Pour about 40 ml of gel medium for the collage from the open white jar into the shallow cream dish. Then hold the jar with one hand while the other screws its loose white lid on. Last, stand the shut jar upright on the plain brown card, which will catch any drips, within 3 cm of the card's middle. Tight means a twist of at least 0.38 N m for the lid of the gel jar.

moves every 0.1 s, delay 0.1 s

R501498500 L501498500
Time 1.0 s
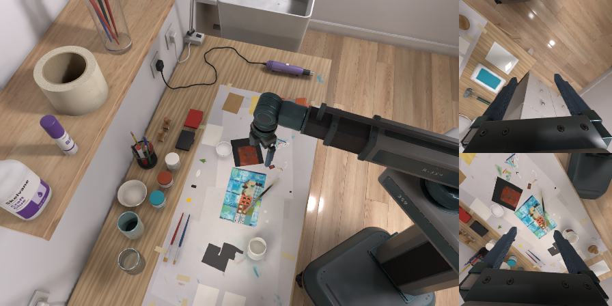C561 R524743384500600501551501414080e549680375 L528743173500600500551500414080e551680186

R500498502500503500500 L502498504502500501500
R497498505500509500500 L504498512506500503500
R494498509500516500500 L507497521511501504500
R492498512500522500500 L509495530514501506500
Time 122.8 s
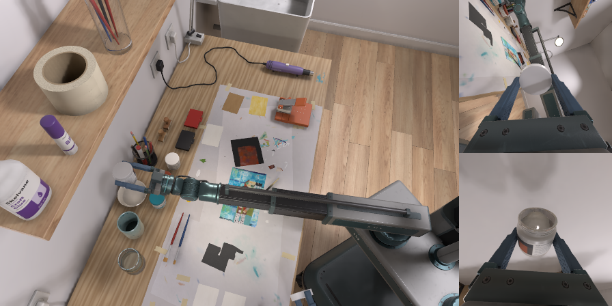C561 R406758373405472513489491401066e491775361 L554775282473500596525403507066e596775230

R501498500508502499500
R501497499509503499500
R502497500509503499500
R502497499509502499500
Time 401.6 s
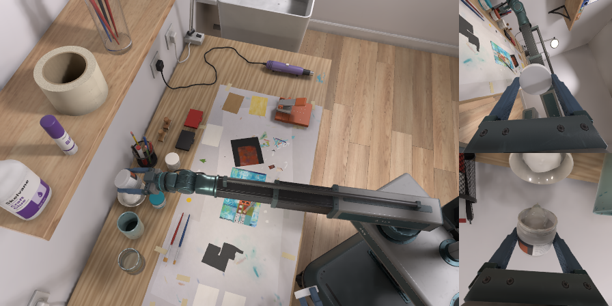C561 R405774373404525514486500401066e490758361 L555758282473500596525403507065e596758230

R495488502501500504500
R517532495498500484500
R507506498499500496500
R486462504502500516500
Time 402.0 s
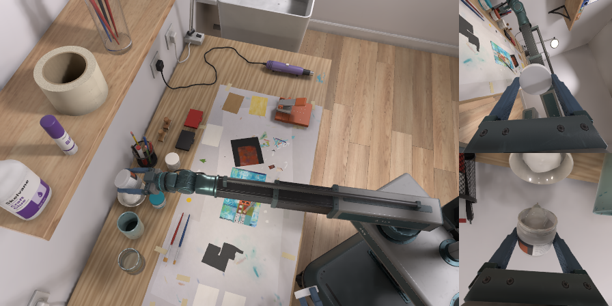C561 R405774373404525514486500401066e490758361 L555758282473500596525403507065e596758230

R495488502501500504500
R517532495498500484500
R507506498499500496500
R486462504502500516500
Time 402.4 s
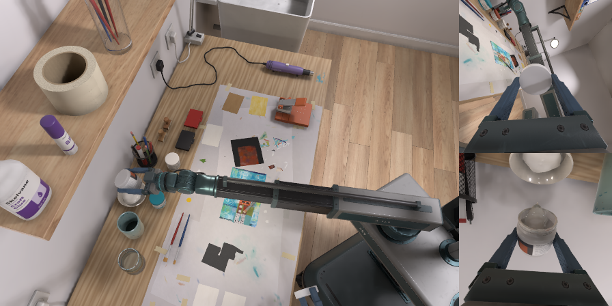C561 R405774373404525514486500401066e490758361 L555758282473500596525403507065e596758230

R495488502501500504500
R516532495498500484500
R507506498499500496500
R486462504502500516500
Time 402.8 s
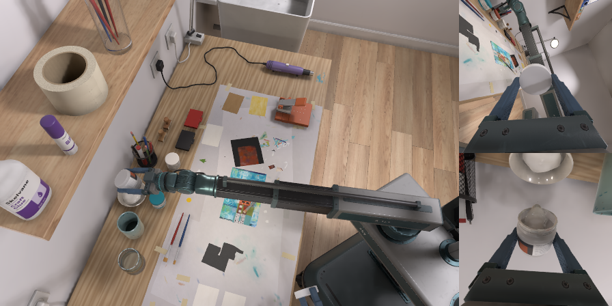C561 R404774373404525514486500401066e490758361 L555758282473500596525403507065e596758230

R495488502501500505500
R517532495498499484500
R507506498500500496500
R486462504502500516500
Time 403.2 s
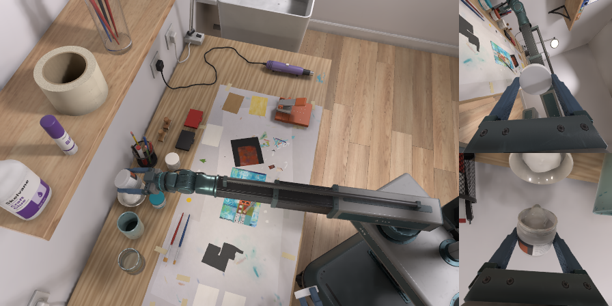C561 R405774373404525514486500401066e490758361 L555758282473500596525403507065e596758230

R495488501500500504500
R517532496498500484500
R507506498500500496500
R486462504502500516500
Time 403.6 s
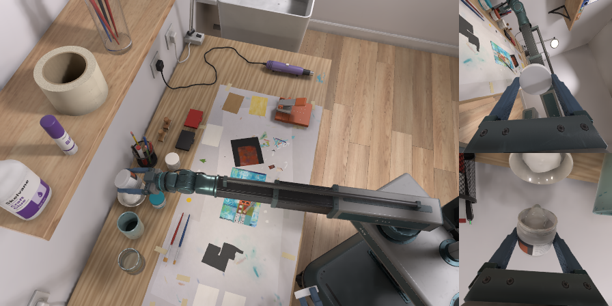C561 R405774373404525514486500401066e490758361 L555758282473500596525403507065e596758230

R495488502500500505500
R517532496498500484500
R507506498500500496500
R486462504502500516500
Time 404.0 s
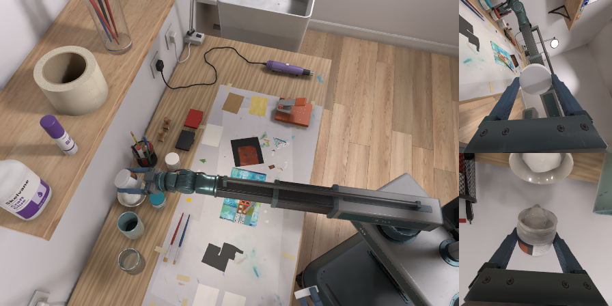C561 R405774373404525513486500401066e490758361 L555758282473500596525403507065e596758230

R495488502500500504500
R516532495498500484500
R507506498500500496500
R486462504502500516500
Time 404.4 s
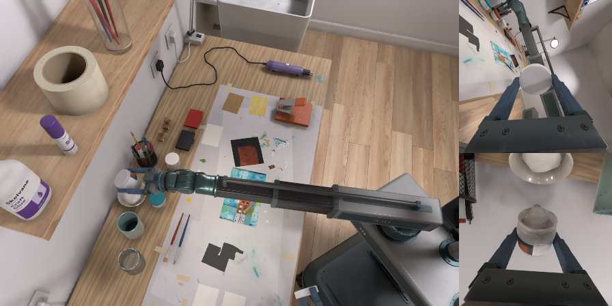C561 R404774373404525513486500401066e490758361 L555758282473500596525403507065e596758230

R496488502500500504500
R517532495498500484500
R507506498500500496500
R484460505503500517500
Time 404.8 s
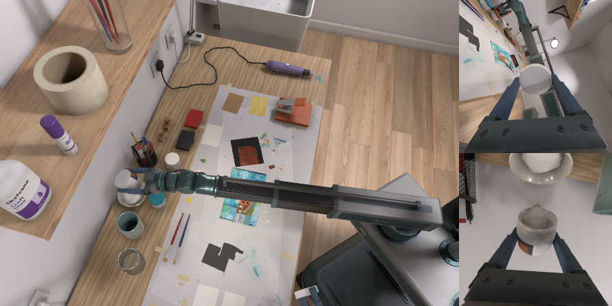C561 R405774373404525513486500401066e490758361 L555758282473500596525403507065e596758230

R488476504501500510500
R506516498498500491500
R512525496498500487500
hold
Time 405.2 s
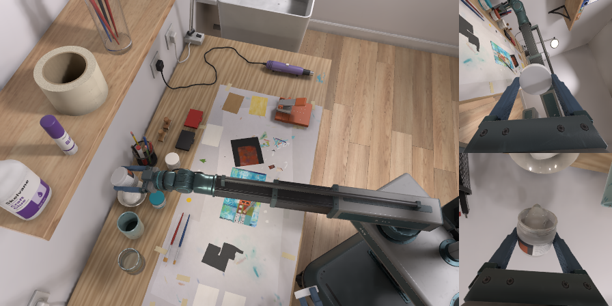C561 R403774373404525513486500401066e489758361 L554758282473500596525403507065e596758230

hold
R501498500
hold
hold
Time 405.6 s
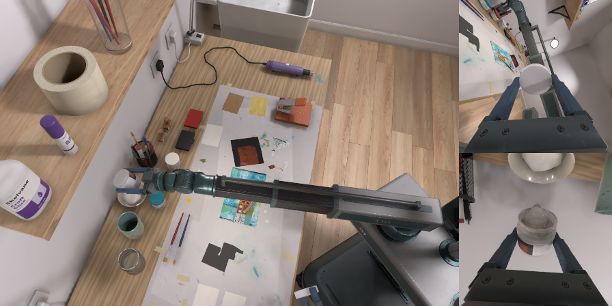C561 R403775373404526513486500401066e489758361 L554758282473500596525403507065e596758230

hold
R493474502502500511500
R488459504503500518500
R504497499500500500500
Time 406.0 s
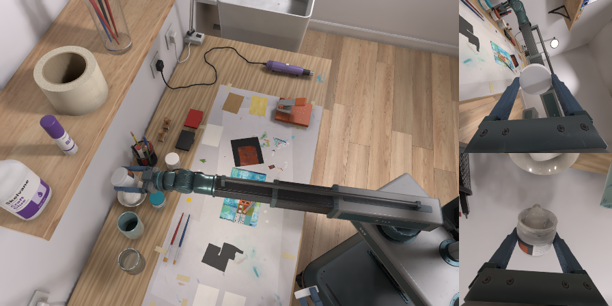C561 R401768374402514514486500401066e487758362 L554758282473500596525403507065e596758230

R521539494497500481500
R508509497499500495500
R486463504502500516500
R496488502501500504500
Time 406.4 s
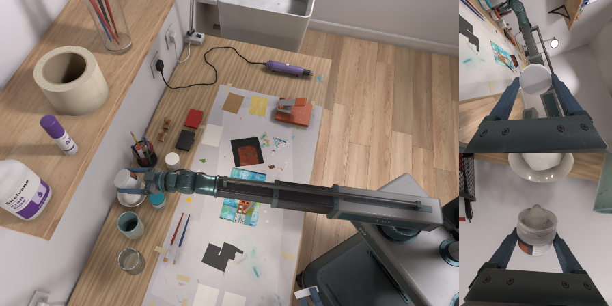C561 R402769374402517514486500401066e488758362 L554758282473500596525403507065e596758230

R517532496498500484500
R507506498499500496500
R486462504502500516500
R496488502501500504500
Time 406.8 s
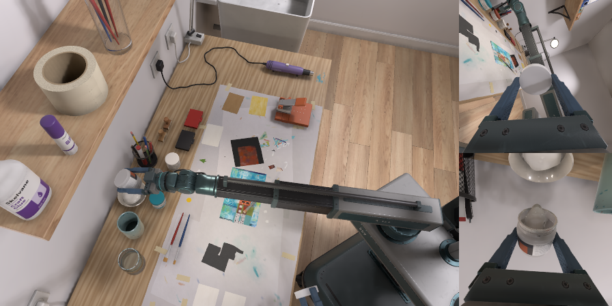C561 R402769374402517514486500401066e488758362 L554758282473500596525403507065e596758230

R517532495498500484500
R507506498499500496500
R485462504502500516500
R495488502501500504500
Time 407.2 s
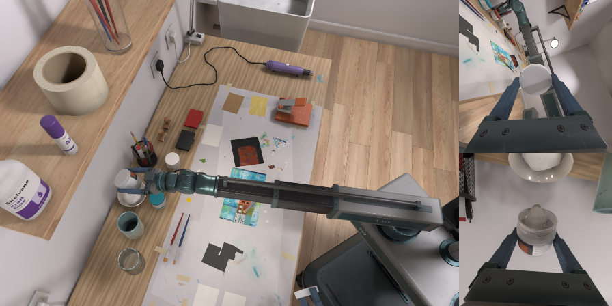C561 R402769374402517514486500401066e488758362 L555758282473500596525403507065e596758230

R517532495498500484500
R508506498499500496500
R486462504502500516500
R495488502501500504500
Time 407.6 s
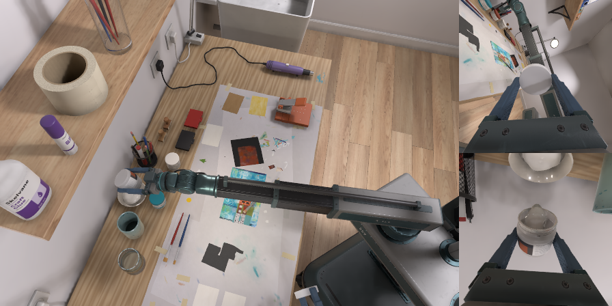C561 R402769374402517514486500401066e489758362 L555758282473500596525403507065e596758230

R516532495498500484500
R507506498499500496500
R486462504502500516500
R495488502501500504500
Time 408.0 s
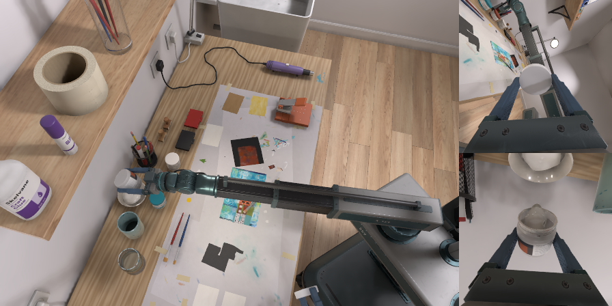C561 R402769374402517514486500401066e488758362 L555758282473500596525403507065e596758230

R517532495498500484500
R507506498499500496500
R486462504502500516500
R495488502501500504500
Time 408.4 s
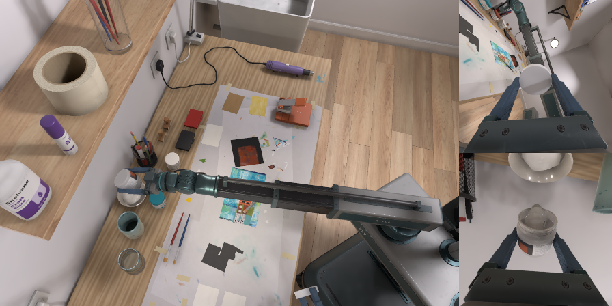C561 R402769374402517514486500401066e488758362 L555758282473500596525403507065e596758230

R517532495498500484500
R507506498499500496500
R486462505502500516500
R495488502501500504500
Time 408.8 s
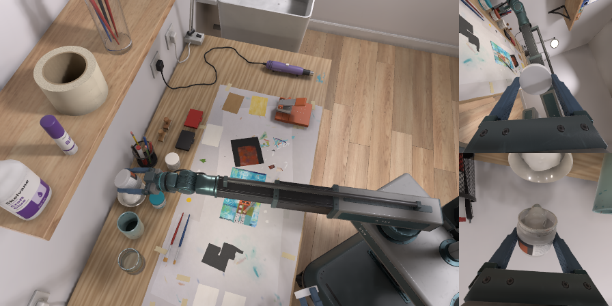C561 R402769374402517514486499401066e488758362 L554758282473500596525403507065e596758230

R517532495498500484500
R507506498500500496500
R486462504502500516500
R495488502500500505500
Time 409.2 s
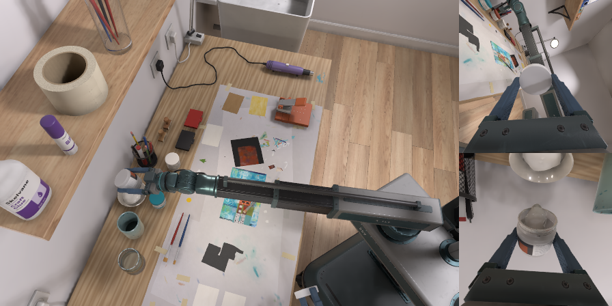C561 R402769374402517514486500401066e488758362 L555758282473500596525403507065e596758230

R516532495498500484500
R507506498500500496500
R486462504502500516500
R496488502500500504500
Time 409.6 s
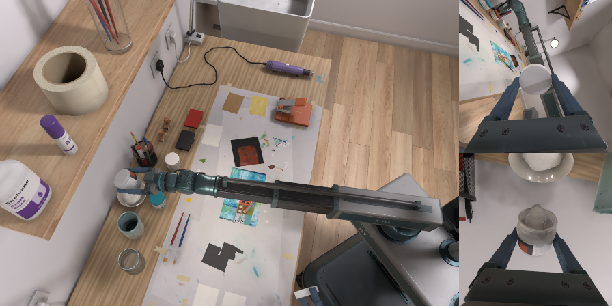C561 R402769374402517514486500401066e488758362 L555758282473500596525403507065e596758230

R517532495498500484500
R507506498500500496500
R485462504502500516500
R495488502500500504500
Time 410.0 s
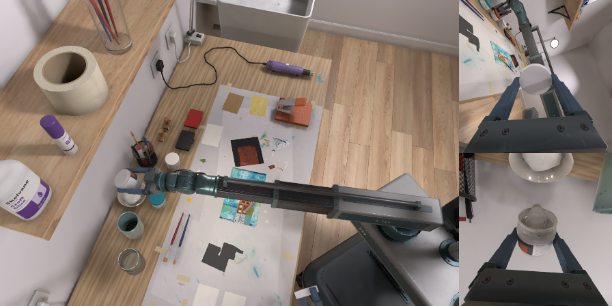C561 R402769374402517514486500401066e488758362 L555758282473500596525403507065e596758230

R517532495498500484500
R507506498500500496500
R486462505502500516500
R495488502500500505500
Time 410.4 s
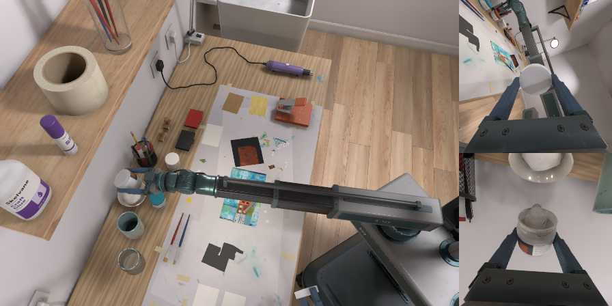C561 R402769374402517514486500401066e488758362 L554758282473500596525403507065e596758230

R517532495498500484500
R507506498500500496500
R486462505502500516500
R495488502500500504500
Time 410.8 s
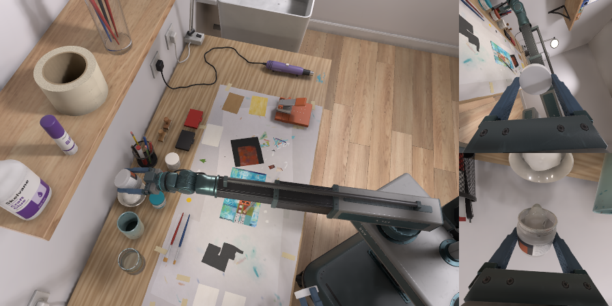C561 R402769374402517514486500401066e488758362 L555758282473500596525403507065e596758230

R517532495498500484500
R507506497500500496500
R486462504502500516500
R495488502500500504500
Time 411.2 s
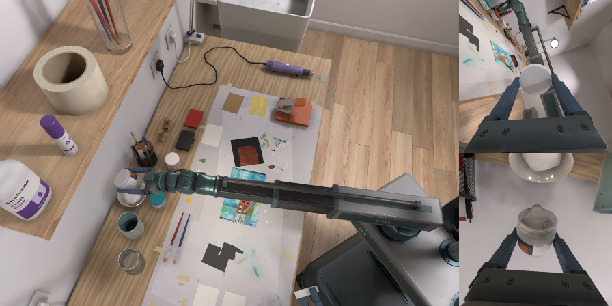C561 R402769374402517514486500401066e488758362 L555758282473500596525403507065e596758230

R517532496498500484500
R507506498500500496500
R484460505503500517500
R488476504501500510500
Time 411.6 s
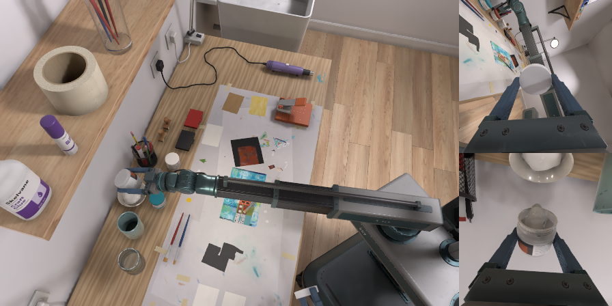C561 R402769374402516514486500401066e488758362 L555758282473500596525403507065e596758230

R506517498498500491500
R512525496498500487500
R506511498
hold
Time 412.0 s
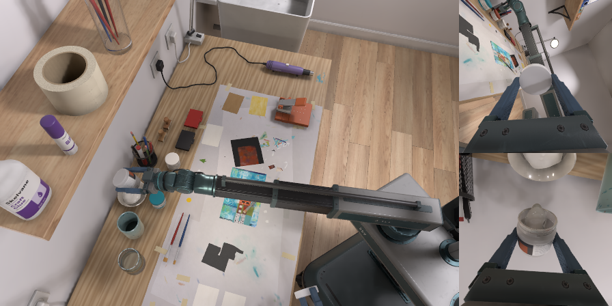C561 R403775373404526513486500401066e489758361 L554758282473500596525403507065e596758230

hold
hold
hold
hold
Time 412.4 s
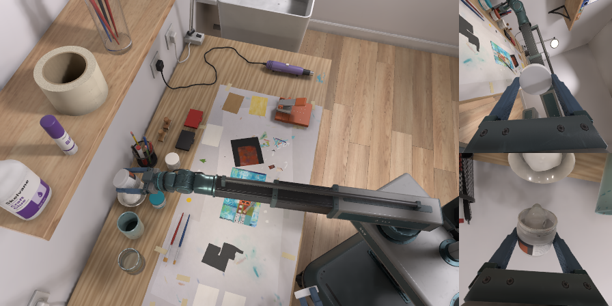C561 R403775373404526513486500401066e489758361 L554758282473500596525403507065e596758230

R493474502502500511500
R489459504503500518500
R505498499500500500500
R522539494497500481500
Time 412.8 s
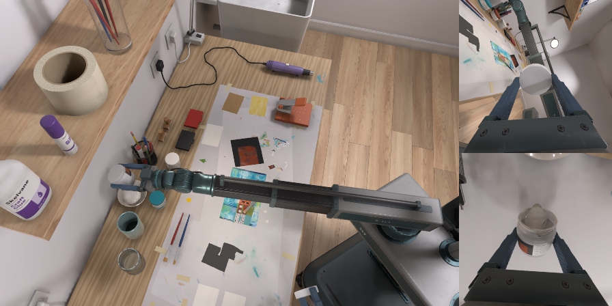C561 R401769374402517514486500401066e488758362 L554758282473500596525403507065e596758230

R508509497499500495500
R486463504502500516500
R495488502501500504500
R517532496498500484500
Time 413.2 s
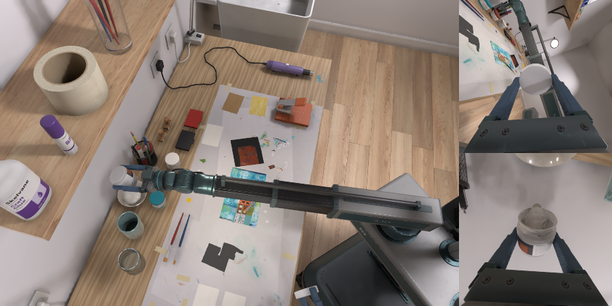C561 R402770374403518514486500401066e488758362 L554758282473500596525403507065e596758230

R507506498499500496500
R486462504502500516500
R495488502501500504500
R517532495498500484500
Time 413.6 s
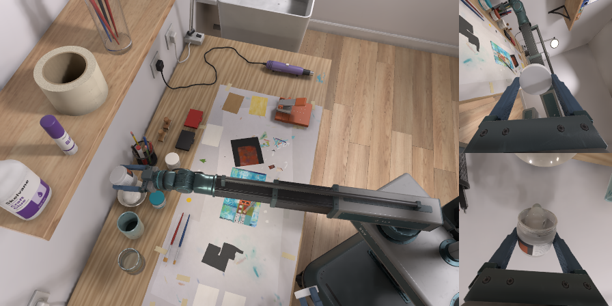C561 R402770374403518514486500401066e488758362 L554758282473500596525403507065e596758230

R507506498499500496500
R486462504502500516500
R495488502501500504500
R517532495498500484500
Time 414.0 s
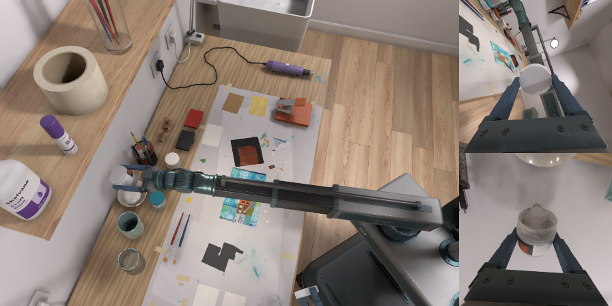C561 R402770374403518514486500401066e488758362 L554758282473500596525403507065e596758230

R507506498499500496500
R486462504502500516500
R495488502501500504500
R517532495498500484500
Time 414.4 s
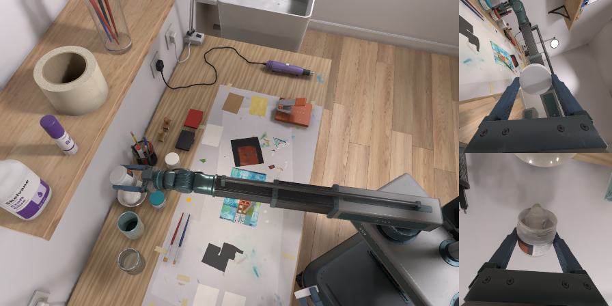C561 R402770374403518514486500401066e488758362 L554758282473500596525403507065e596758230

R507506498499500496500
R486462504502500516500
R495488502501500504500
R517532495498500484500
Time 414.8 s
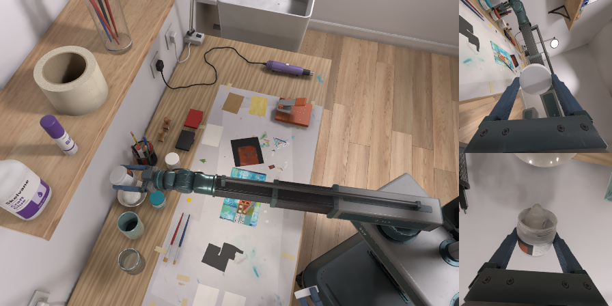C561 R402770374403518514486500401066e488758362 L554758282473500596525403507065e596758230

R507506498499500496500
R486462504502500516500
R495488502501500505500
R516532495498500484500
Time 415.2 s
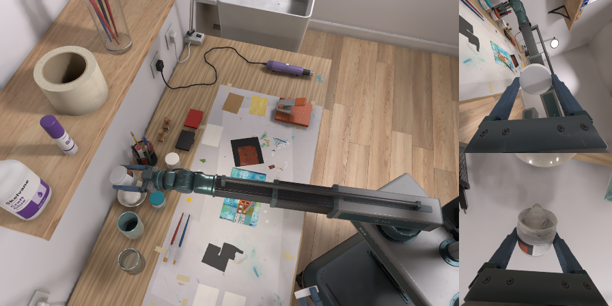C561 R402770374403518514486500401066e488758362 L554758282473500596525403507065e596758230

R507506498499500496500
R486462504502500516500
R496488502501500504500
R517532495498500484500
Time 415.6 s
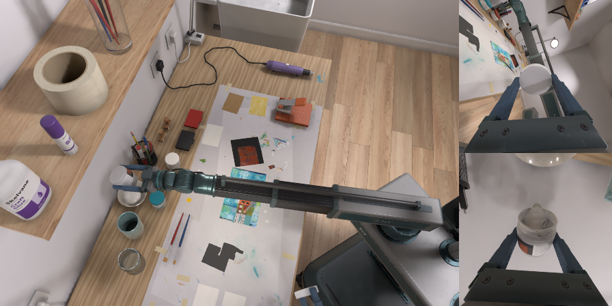C561 R402770374403518514486500401066e488758362 L554758282473500596525403507065e596758230

R507506498499500496500
R485462504502500516500
R495488502501500504500
R517532495498500484500
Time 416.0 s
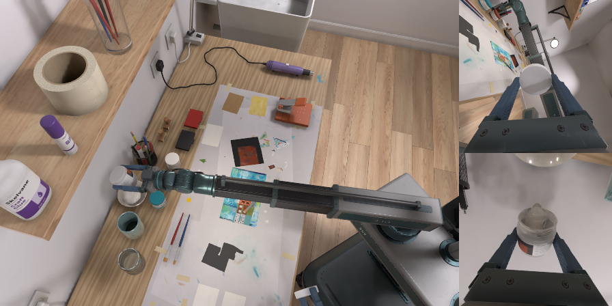C561 R401770374403518514486500401066e488758362 L554758282473500596525403507065e596758230

R508506498500500496500
R486462505502500516500
R495488502500500505500
R516532495498500484500
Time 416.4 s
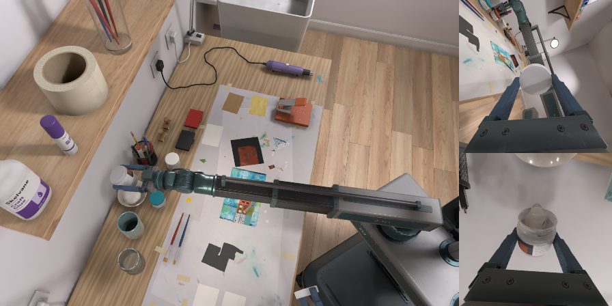C561 R402770374403518514486499401066e488758362 L554758282473500596525403507065e596758230

R507506497500500496500
R486462505502500516500
R495488502500500504500
R516532496498500484500
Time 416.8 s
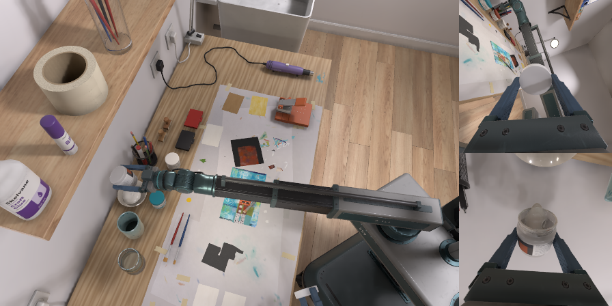C561 R402770374403518514486499401066e488758362 L554758282473500596525403507065e596758230

R507506498500500496500
R486462504502500516500
R496488501500500504500
R517532495498500484500
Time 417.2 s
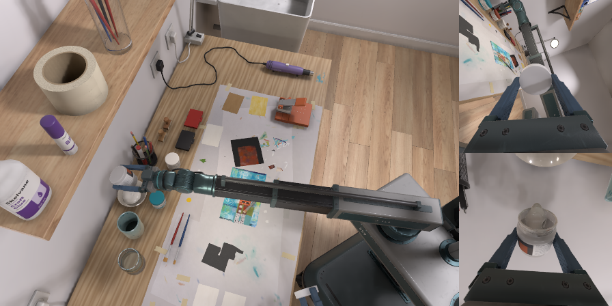C561 R402770374403518514486500401066e488758362 L554758282473500596525403507065e596758230

R507506498500500496500
R485462505502500516500
R495488502500500504500
R517532495498500484500
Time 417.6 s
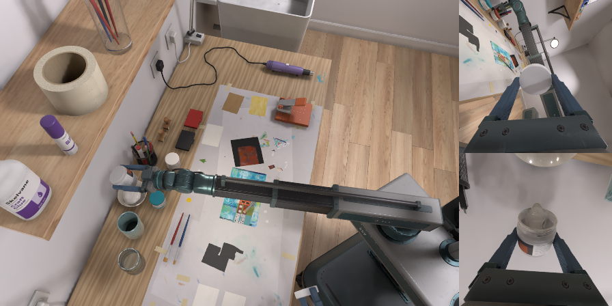C561 R401770374403518514486499401066e488758362 L554758282473500596525403507065e596758230

R508506497500500496500
R486462504502500516500
R495488502500500505500
R516532496498500484500
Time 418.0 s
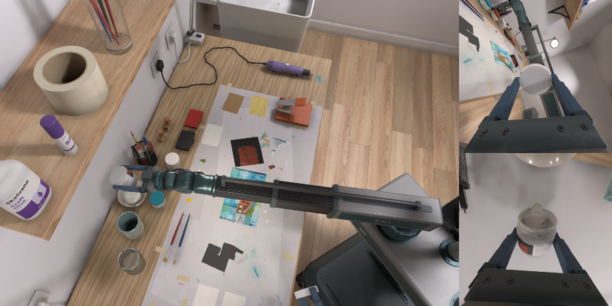C561 R402770374403518514486499401066e488758362 L554758282473500596525403507065e596758230

R507506498500500496500
R484460505503500517500
R488476504501500510500
R506517498498500491500
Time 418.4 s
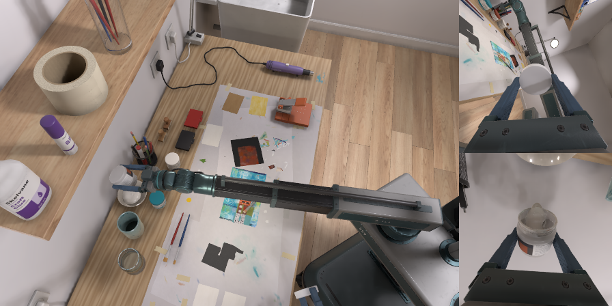C561 R400768374402515514486500401066e487758362 L554758282473500596525403507065e596758230

R512525496498500487500
R506511498
hold
R501498500
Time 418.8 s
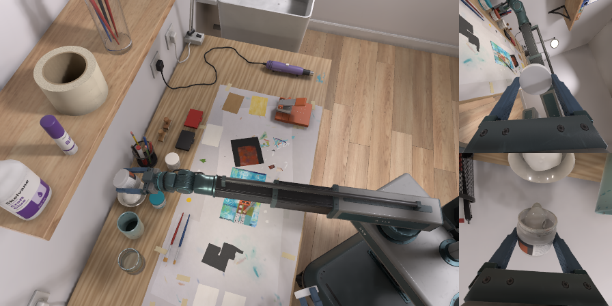C561 R403775373404526514486500401066e489758361 L554758282473500596525403507065e596758230

hold
hold
hold
R493473502502500511500
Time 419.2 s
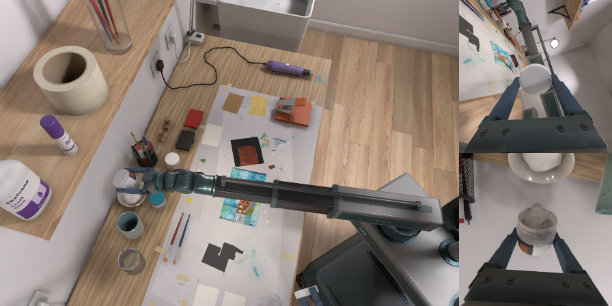C561 R403775373404526514486500401066e489758361 L554758282473500596525403507065e596758230

R489459504503500518500
R505498499500500500500
R521539494497500481500
R508509497499500495500
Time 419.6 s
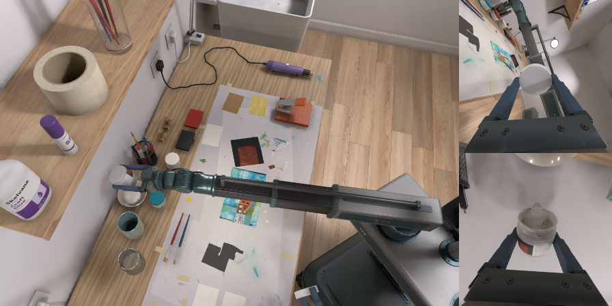C561 R404775373404526514486500401066e490758361 L554758282473500596525403507065e596758230

R486463504502500516500
R495488502501500504500
R516532496498500484500
R507506498499500496500
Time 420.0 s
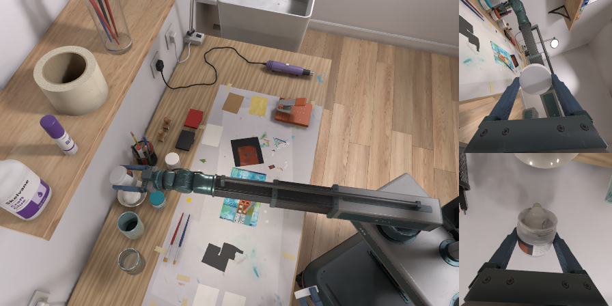C561 R404775373404526514486500401066e490758361 L554758282473500596525403507065e596758230

R486462504502500516500
R496488501501500504500
R517532495498500484500
R507506498499500496500
